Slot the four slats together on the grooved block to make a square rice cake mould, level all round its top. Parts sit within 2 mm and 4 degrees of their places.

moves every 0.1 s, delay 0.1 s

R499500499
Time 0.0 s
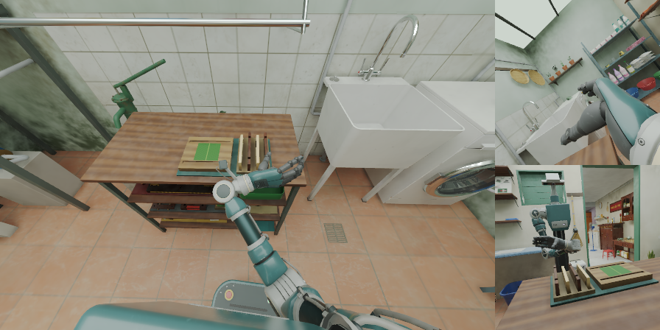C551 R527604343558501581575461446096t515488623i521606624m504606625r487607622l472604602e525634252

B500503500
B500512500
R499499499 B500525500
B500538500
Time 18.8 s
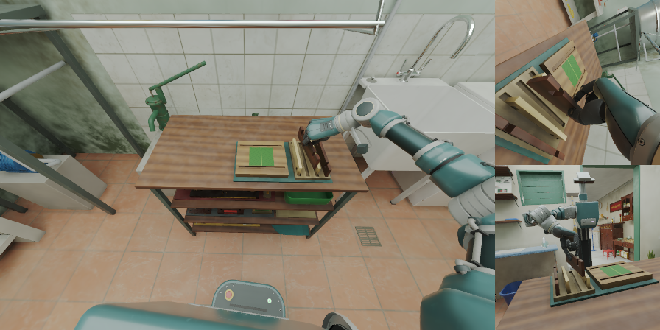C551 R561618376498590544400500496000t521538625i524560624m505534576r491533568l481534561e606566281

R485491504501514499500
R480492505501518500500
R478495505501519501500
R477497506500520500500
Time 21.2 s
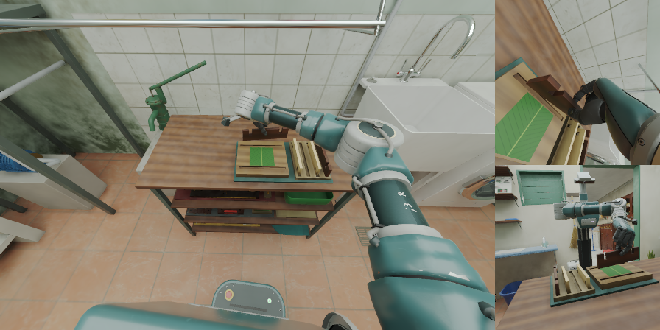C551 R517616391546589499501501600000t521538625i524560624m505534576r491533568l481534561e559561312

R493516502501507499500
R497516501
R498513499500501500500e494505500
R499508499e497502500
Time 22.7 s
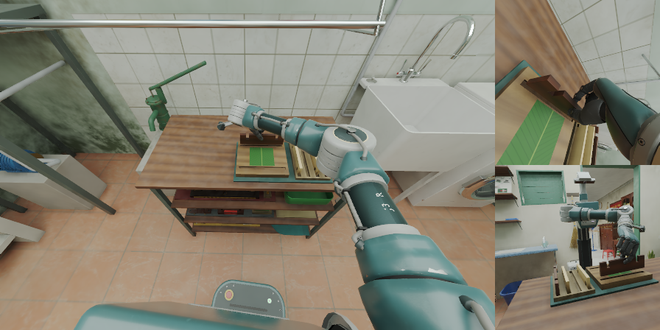C551 R514624392547588495510500599000t521538625i524560624m505534576r491533568l481534561e550566313

R499508500
R499508499
R499506498
R499504499
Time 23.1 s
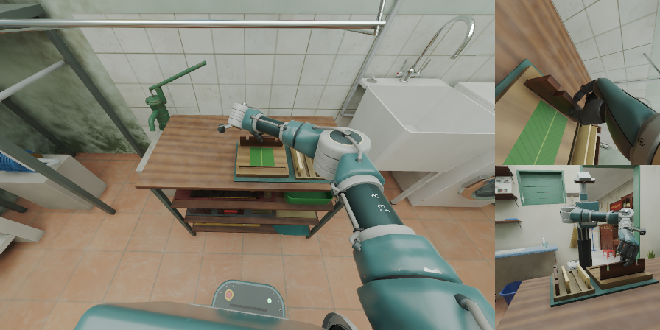C551 R514628392547588495511500599000t521538625i524560624m505534576r491533568l481534561e549567313

R499503499
R499503499
R499503499
R499503499
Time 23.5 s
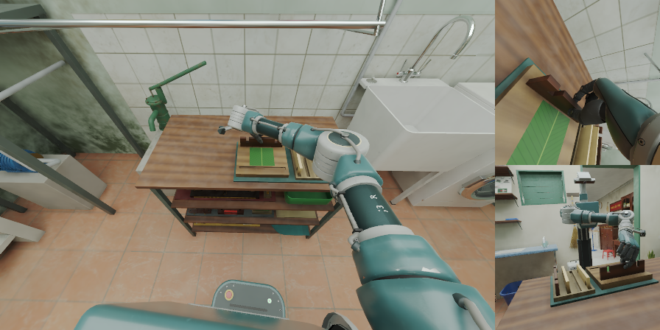C551 R514629392547588495511500599000t521538625i524560624m505534576r491533568l481534561e548569313

hold
hold
Rt502492500i500504500
Rt505494499
Rt508496498i499504500
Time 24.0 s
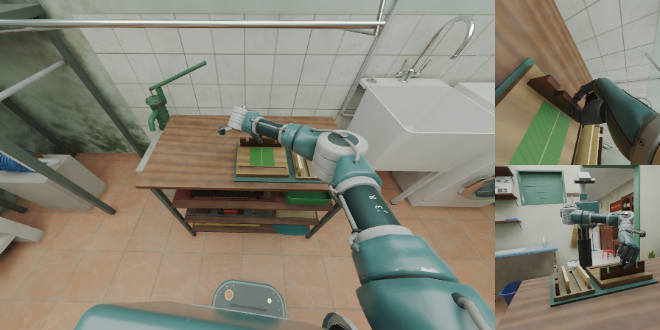C551 R514630393547588495511500599000t521537625i524560624m505534576r491533568l481534561e548569313

Rt504492499i500504499
Rt498495500i499503500
Rt494496501i499501501
Rt494500501i498497501
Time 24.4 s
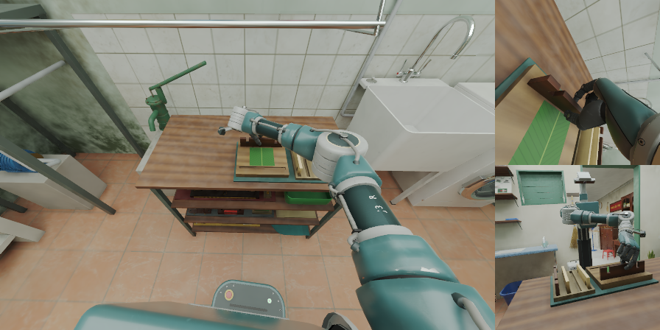C551 R514630392547588495511500599006t527529624i523565623m505534576r491533568l481534561e548569313

Ri499497500
Ri499499501
hold
hold
hold
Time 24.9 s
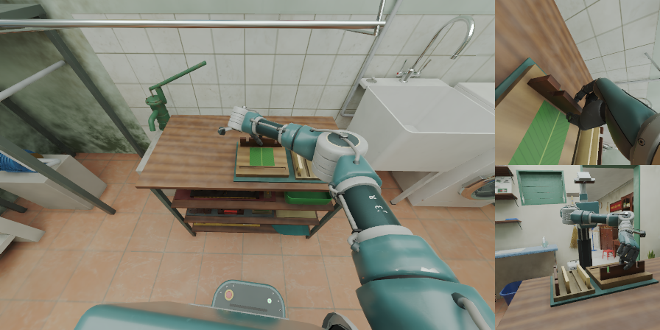C551 R514630392547588495511500599005t521529625i521564625m505534576r491533568l481534561e548569313

R500495499i500501500
R500490499
R500479499
R502471498500498499500
R508471496500494499500e520483499
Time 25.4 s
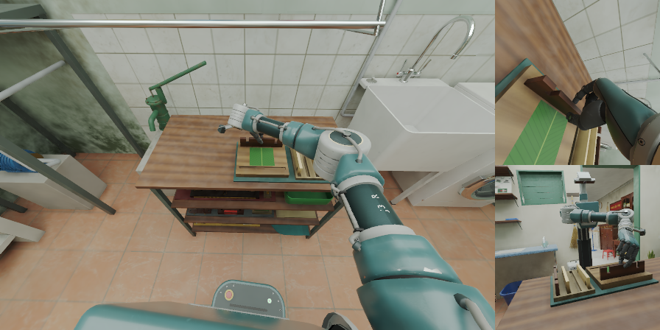C551 R514626392547588495511500599006t521529625i521565625m505534576r491533568l481534561e549567313

R515479494500489500500e532485496
R522488492500484500500
R526494490500481500500
R527499489499480500500
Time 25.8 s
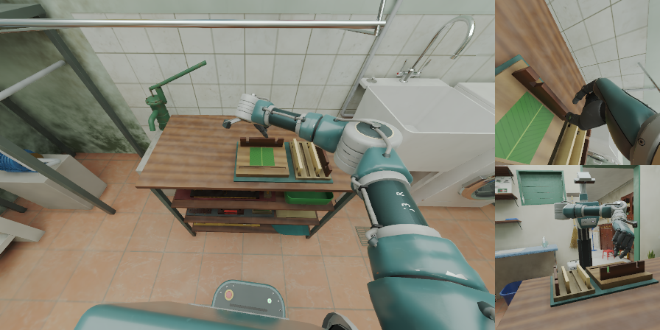C551 R520617391548588502497500600006t521529625i521565625m505534576r491533568l481534561e561561312

R527499490499480500500
R527499490499480500500
R527499490500480501500
R528499490500480501500
